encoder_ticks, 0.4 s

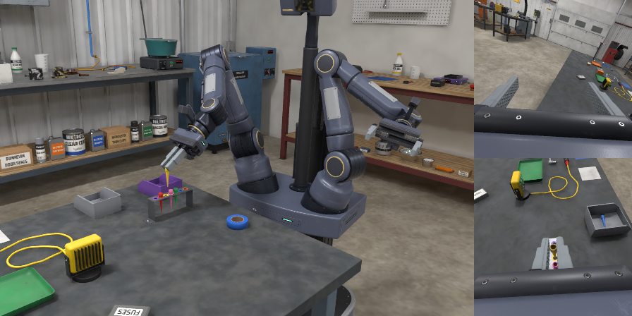R joints -16 16 11 111 94 -42 88, 550 -142 154, 80 -13 -59, -16 -99 0, 11. L joints 78 -38 -13 137 81 81 73, 254 392 255, 99 9 -7, 11 -97 21, 110. Torso joints 353. Base. Camera 1380 692 561, -78 -55 -31, -58 81 2
1870,2229,2174,3306,3114,1570,3051,11,2938,1612,1899,3605,2973,2967,2881,110,353,0,0,2048

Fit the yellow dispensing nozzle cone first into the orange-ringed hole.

1832,2152,2202,3400,3139,1521,3086,7,2938,1612,1899,3605,2973,2966,2881,110,352,0,0,2048
